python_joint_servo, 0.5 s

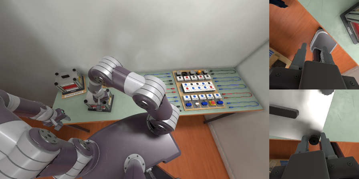R joints -39 34 38 81 1 28 43, 376 67 148, -1 0 -100, -9 -100 0, 34. L joints 28 10 37 115 1 17 -14, 314 324 217, 1 0 -100, 25 -97 0, 39. Torso joints 826. Base. Camera 3 -24 885, 45 -20 -87, -39 -92 0
right.servo_j([-0.675, 0.598, 0.661, 1.407, 0.021, 0.481, 0.748])
right.gripper.move(0.034)
left.servo_j([0.492, 0.182, 0.637, 2.012, 0.013, 0.303, -0.249])
left.gripper.move(0.039)
torso.move(0.826)
base.move(0.000, 0.000, 0.000)

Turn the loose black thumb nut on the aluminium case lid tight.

right.servo_j([-0.677, 0.598, 0.662, 1.403, 0.015, 0.483, -0.454])
